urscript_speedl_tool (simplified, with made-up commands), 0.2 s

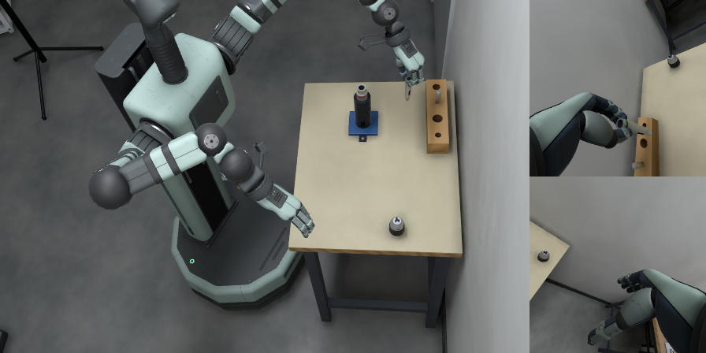R -142 1215 631, 0 100 0, 86 0 -51, 81, tips 13 -10 103, 18 89 104, 3 90 105, -11 90 102. L 173 1340 1086, 2 100 0, -63 1 78, 11, tips 13 -27 104, 20 -52 105, 5 -51 105, -8 -36 46. Base. Camera 1611, -14 84 52, 99 16 0

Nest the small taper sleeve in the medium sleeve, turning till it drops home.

right: speedl(in_tool([0.000, 0.000, 0.000, 0.00, 0.00, 0.00]), a=5)
right: rq_move(0)
right: set_thumb([0.000, 0.000, 0.000])
right: set_index([0.000, 0.000, 0.000])
right: set_middle([0.000, 0.000, 0.000])
right: set_ring([0.000, 0.000, 0.000])
left: speedl(in_tool([0.080, 0.155, -0.033, -0.02, 0.02, 0.72]), a=5)
left: rq_move(255)
left: set_thumb([0.000, 0.000, 0.000])
left: set_index([0.000, 0.000, 0.000])
left: set_middle([0.000, 0.000, 0.000])
left: set_ring([0.000, 0.000, 0.000])
set_base([0.000, 0.000, 0.00])
